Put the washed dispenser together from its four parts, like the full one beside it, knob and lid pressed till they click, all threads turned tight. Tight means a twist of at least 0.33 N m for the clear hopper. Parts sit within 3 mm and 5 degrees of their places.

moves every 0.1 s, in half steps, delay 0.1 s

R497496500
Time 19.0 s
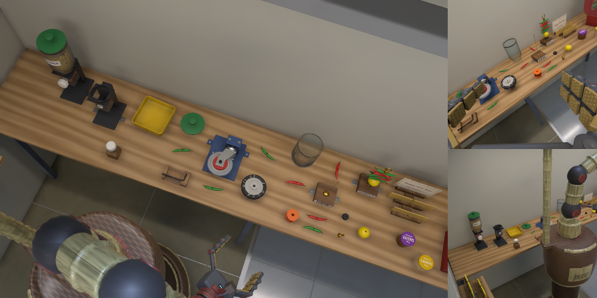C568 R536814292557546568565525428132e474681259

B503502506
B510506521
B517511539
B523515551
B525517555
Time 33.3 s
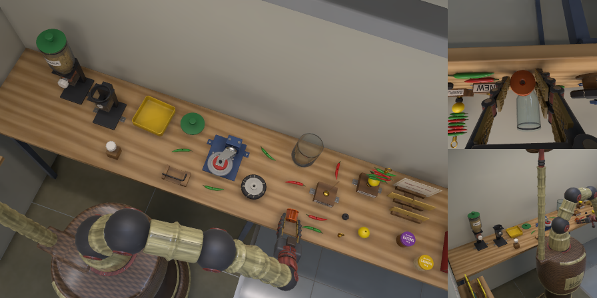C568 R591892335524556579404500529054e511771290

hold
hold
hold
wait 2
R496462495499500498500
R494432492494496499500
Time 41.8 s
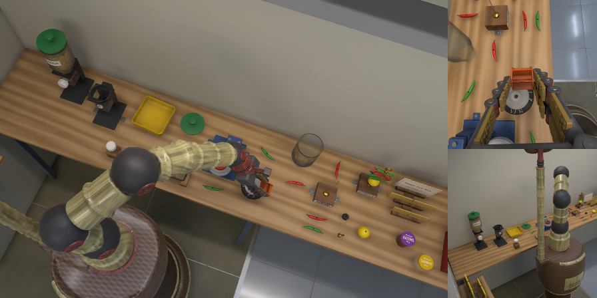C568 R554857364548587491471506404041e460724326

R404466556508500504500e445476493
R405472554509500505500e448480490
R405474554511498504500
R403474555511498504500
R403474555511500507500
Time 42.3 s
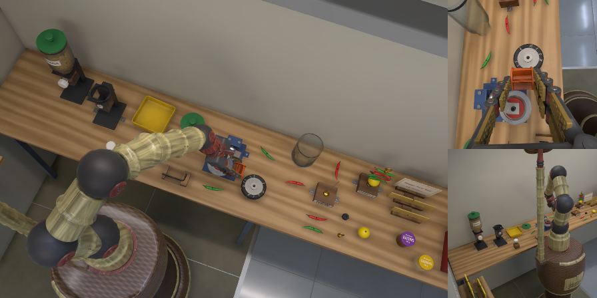C568 R529849380547588499472514405041e444719321

R404476556511500507500
R404476556512498508500
R403478555512498508500
R404478556515498509500
R404478556513498510500
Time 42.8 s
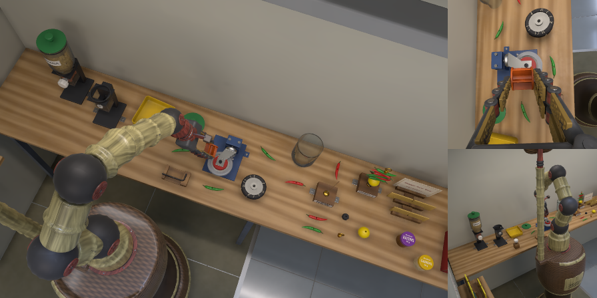C568 R503844395542590509472522407041e435715317

R404478556513498510500
R404480556514496512500
R405482554514496514500
R405480554514496514500
R404480556514496514500
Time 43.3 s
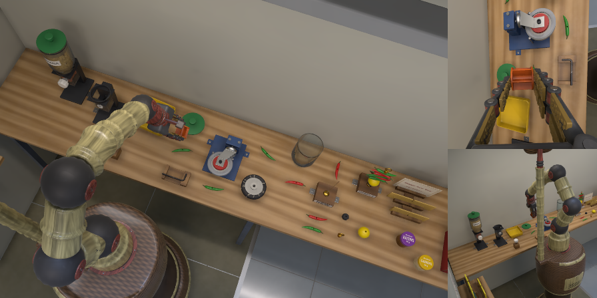C568 R476839411533592521471531409041e431713315

R404480556514496514500
R404480556515496516500
R403480555515496516500
R403480555513496516500
R403480555507496518500
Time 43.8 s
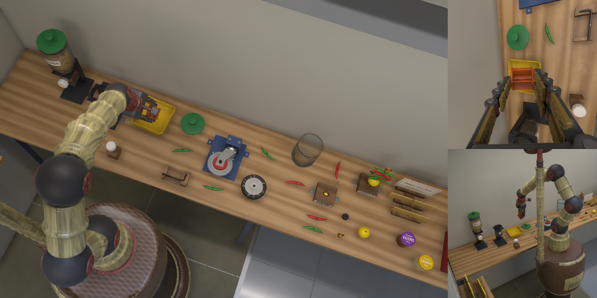C568 R450834426521592533470538413041e429712317

R403480555502494519500
R404480556498494517500
R403480555491496515500
R403478555483498514500
R403478552476498514500
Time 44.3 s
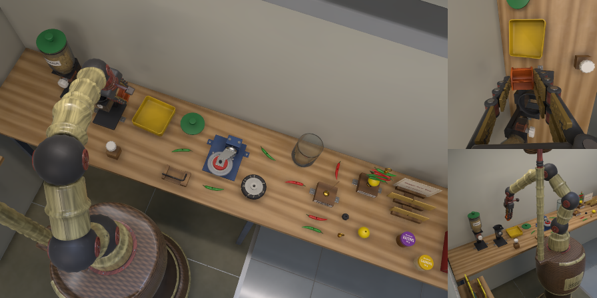C568 R424829441507596527468528409041e426712331

R406480550469498512500
R412484547463500509500
R434510535471500505500
R459536520483500504500
R484530503
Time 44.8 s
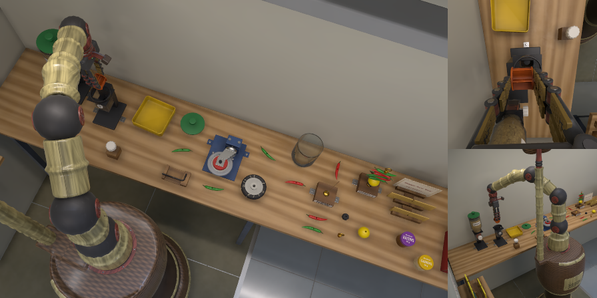C568 R404831453501600500467500406041e419720357

R497506497
hold
hold
R500500500
hold
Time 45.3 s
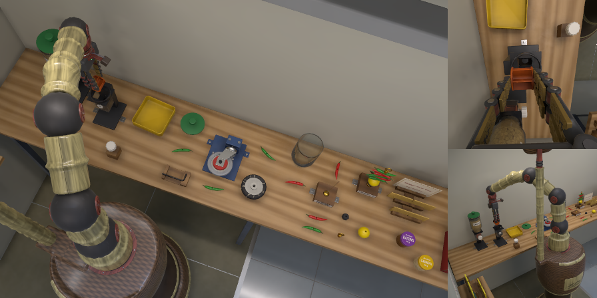C568 R403833453500600500467500406041e419721358

R502498499
R505498496
hold
R502496496
hold
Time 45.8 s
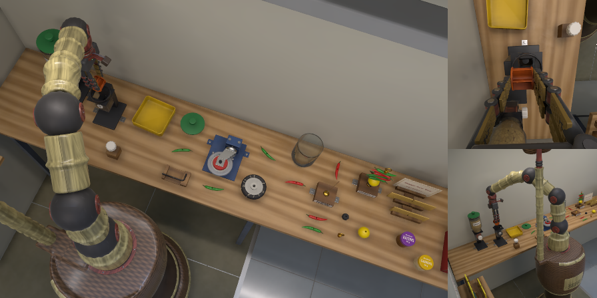C568 R404833453500600500467500406041e419721358

hold
R502510486498498501500
R504524476
R504530479
R501526489
R502514496
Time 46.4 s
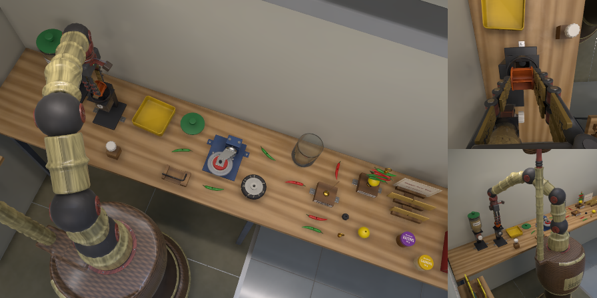C568 R404839450500600500468500405041e419722358

hold
hold
hold
hold
hold
